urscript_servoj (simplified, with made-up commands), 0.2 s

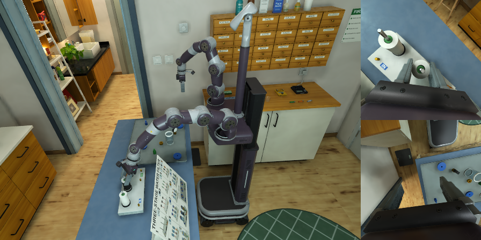R joints 37 0 13 117 0 50 -37, 300 -368 301, 0 0 -100, 0 100 0, 94. L joints 13 68 0 62 -34 24 -127, 676 379 110, 41 32 -85, 61 -79 0, 42. Torso joints 804. Base. Camera 308 1186 1111, 2 -81 -59, -100 2 -6
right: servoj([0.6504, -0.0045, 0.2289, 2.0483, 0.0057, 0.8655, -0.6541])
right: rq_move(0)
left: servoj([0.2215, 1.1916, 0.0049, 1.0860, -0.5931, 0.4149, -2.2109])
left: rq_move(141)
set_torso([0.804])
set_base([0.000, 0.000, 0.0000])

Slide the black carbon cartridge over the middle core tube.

left: servoj([0.2219, 1.1887, 0.0079, 1.0898, -0.5995, 0.4101, -2.2039])
left: rq_move(160)
set_base([0.000, 0.000, 0.0002])
